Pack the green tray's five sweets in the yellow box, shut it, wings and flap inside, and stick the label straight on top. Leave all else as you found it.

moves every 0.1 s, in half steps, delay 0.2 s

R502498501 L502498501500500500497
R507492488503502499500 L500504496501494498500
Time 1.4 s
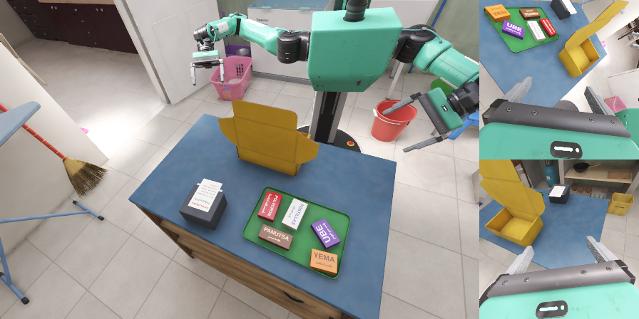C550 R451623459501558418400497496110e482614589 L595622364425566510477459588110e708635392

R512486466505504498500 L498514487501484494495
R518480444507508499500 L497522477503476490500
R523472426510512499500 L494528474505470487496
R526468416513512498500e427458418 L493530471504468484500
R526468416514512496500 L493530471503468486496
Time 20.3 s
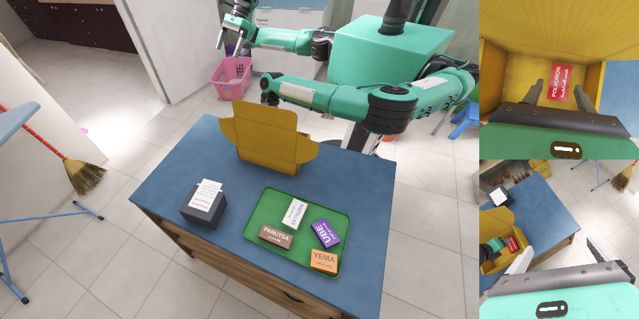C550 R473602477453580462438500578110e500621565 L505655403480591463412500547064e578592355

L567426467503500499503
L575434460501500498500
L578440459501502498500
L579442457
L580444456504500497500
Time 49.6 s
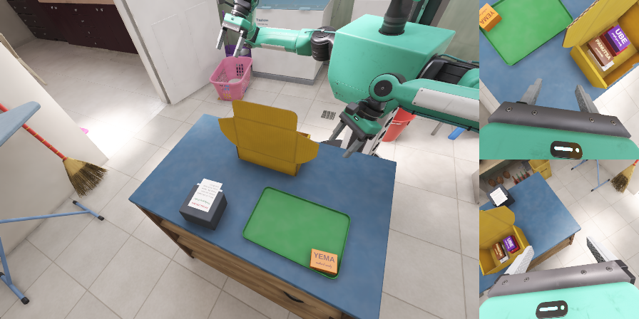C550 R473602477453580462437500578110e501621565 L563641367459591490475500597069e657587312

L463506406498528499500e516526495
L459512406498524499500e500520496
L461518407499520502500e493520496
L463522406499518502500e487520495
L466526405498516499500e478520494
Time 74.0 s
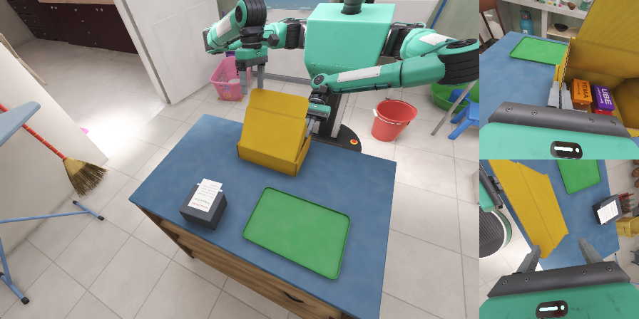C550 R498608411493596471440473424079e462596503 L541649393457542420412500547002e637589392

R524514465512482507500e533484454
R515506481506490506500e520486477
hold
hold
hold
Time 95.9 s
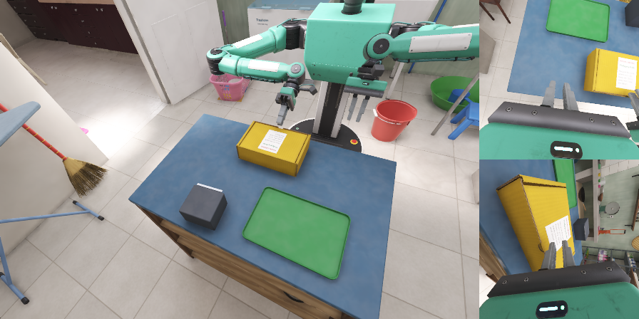C550 R521650415460550423476413456013e461619501 L578631390475585453412500547016e683580395

hold
hold
R493498484505500498496
R481498464512500495500
R471498445517500491497
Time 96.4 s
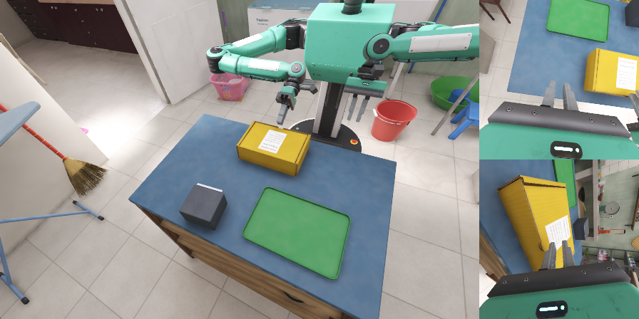C550 R521650415460551424476414455011e461617500 L578632390475585453412500547016e683580395

R464500434520500488500
R461508430520500488497
R463516431519500490500
R471518442514498492500
R480516459509498496500
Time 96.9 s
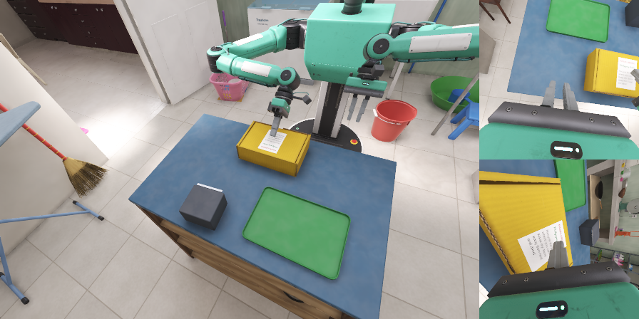C550 R512651400464565433469424443000e462615498 L578632390475585453412500547016e683580395

R488518480505500498500
R497518496
R499512502
R501506503
R502496505
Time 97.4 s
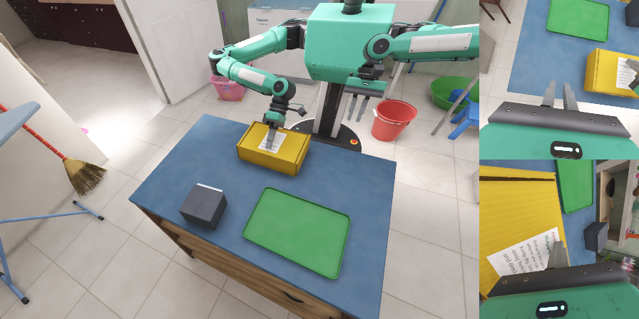C550 R507656390467572439466431436000e464617494 L578632390475585453412500547016e683580395

R505488512e498488503
R517488535
R528494552
R521506540
R507516516
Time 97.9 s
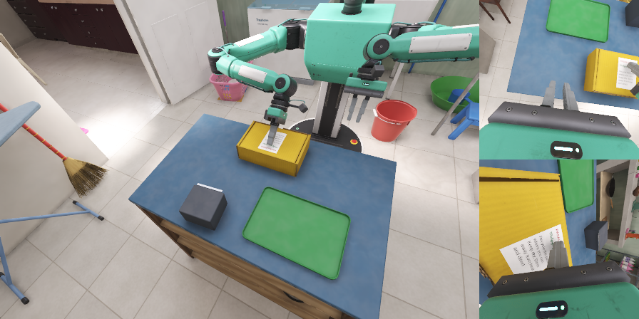C550 R510655395467572439467431436000e463615495 L578632390475585454412500547016e683580395

R503514504
R501506503
R503496504
R505488512
R517488535
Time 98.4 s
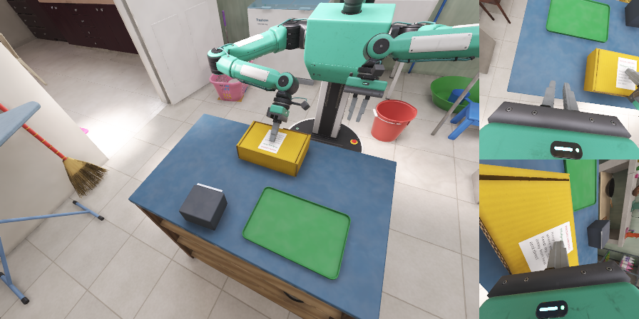C550 R512656398467571438467430437000e463616497 L578632390475585453412500547016e683580395

R526494551
R521508540
R509516517
R503514504
R500508500
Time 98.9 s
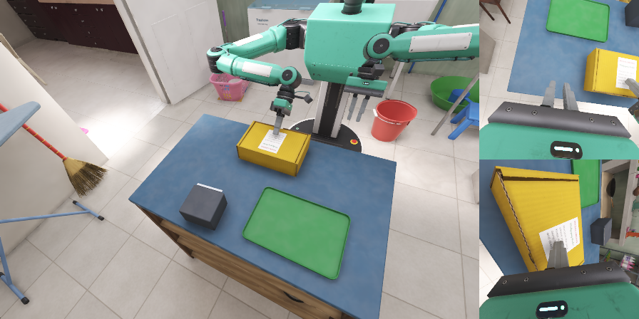C550 R516656406467572439467430437000e462616499 L578631390475585453412500547016e683580395

hold
hold
R500484500 L500500500500500500540
R498458503501500498515 L499498502500500500540
R486432520501496498500e491462525 L501496503499500502540
R474422538505492498537 L503496504499500502524
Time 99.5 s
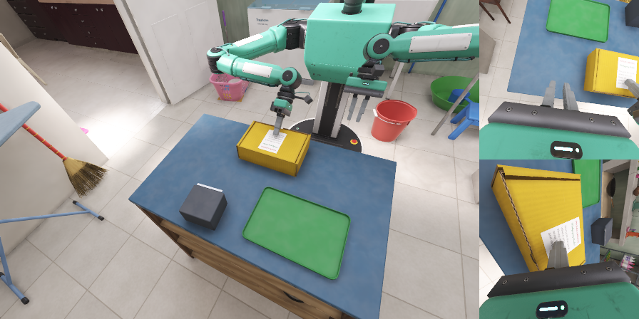C550 R516656407467572439467430437000e462616499 L578632390475585453412500547016e683580395

R464424551506490497500
R457434556506490497522
R453436559508488498500
R456438558508488498513
R464448548505490498500
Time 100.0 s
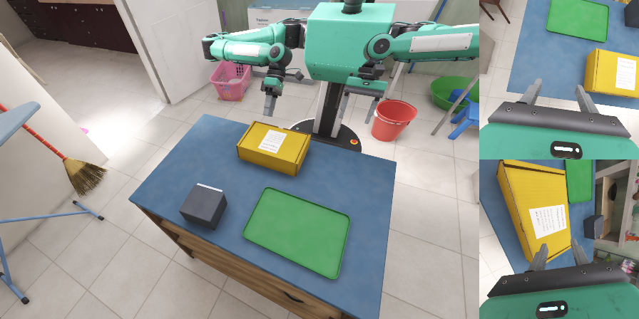C550 R509638415472575440469433432047e456607513 L578631390475585453412499547070e683580395

R473460535505494498500
R487478518
hold
R502498501500500500500
R502498501
